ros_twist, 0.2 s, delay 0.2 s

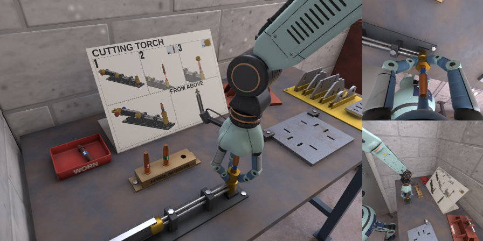R 317 173 76, 0 0 -100, 2 -100 0, 21, tips 0 -18 146, 18 7 146, -14 11 146. Base. Camera -10 422 497, 77 -28 -58, -33 -95 2

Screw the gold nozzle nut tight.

twist: {linear: {x: 0.003, y: 0.000, z: -0.001}, angular: {x: 0.00, y: 0.01, z: -0.88}}
gripper: {position: 0.006}
thumb: {thumb_x: 0.000, thumb_y: 0.000, thumb_z: 0.000}
index: {index_x: -0.005, index_y: 0.007, index_z: -0.003}
middle: {middle_x: -0.013, middle_y: -0.017, middle_z: 0.003}
cmd_vel: {linear: {x: 0.000, y: 0.000}, angular: {z: 0.00}}
